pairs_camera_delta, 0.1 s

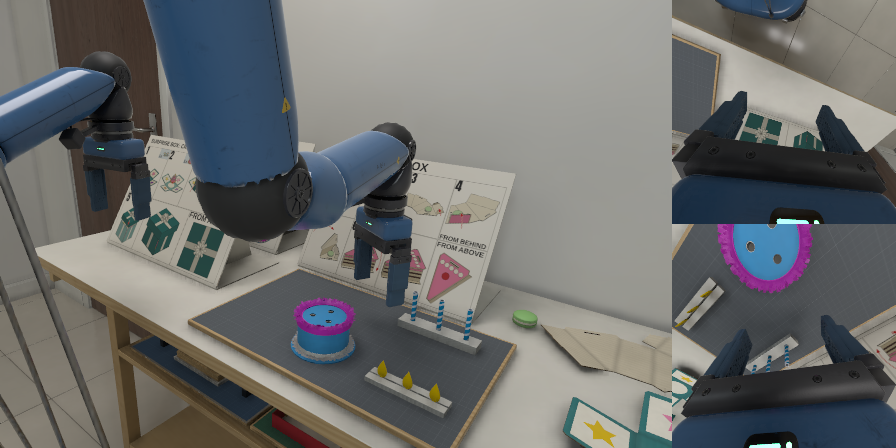R 69 99 721, -5 95 30, -44 -29 85, 94. L -385 -29 782, -4 95 30, -91 -16 37, 94. Base. Camera 413, 4 -95 -30

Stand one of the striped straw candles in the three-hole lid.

R: position x=+37 y=-3 z=+13 rotation rx=-0.1 ry=+8.7 rz=+2.4 | L: position x=+0 y=+0 z=+0 | base forward=+0 left=+0 turn_left=+0.0
